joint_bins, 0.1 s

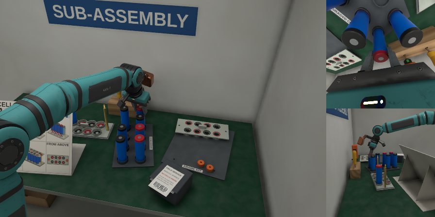R joints 8 7 98 0 57 0, 787 -100 919, 32 -4 -95, 14 99 1, 37. Camera -72 -461 1587, 78 23 -58, 30 -95 2

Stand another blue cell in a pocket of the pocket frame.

125 129 121 129 134 127 63
